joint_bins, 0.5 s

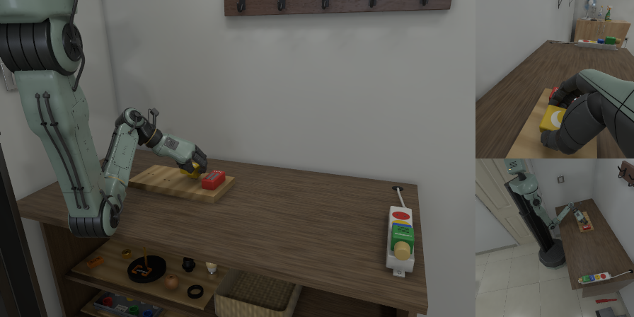R joints -70 5 117 -47 -100 103, 398 386 875, 35 42 -84, 76 -65 0, 45, tips 19 24 148, 31 89 150, 9 89 150, -13 48 74. Torso joints 596. Base. Camera 223 -778 1347, 26 90 -36, 96 -29 -3

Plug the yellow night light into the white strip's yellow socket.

128 136 140 125 115 113 68 128 128 128 128 128 128 128 128 128 128 129 124 128 128 128 128
